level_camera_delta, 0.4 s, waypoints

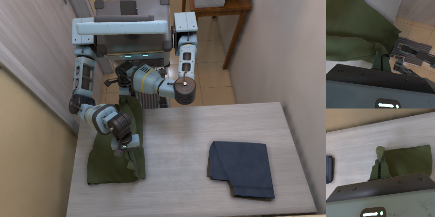R -173 943 242, 9 89 -44, -99 3 -15, 4. L -253 1020 592, -21 95 -22, -10 20 97, 2. Base. Camera 1153, -3 89 46, 100 3 0

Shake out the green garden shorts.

R462513496503503500497 L480507500493525500498 B500500500
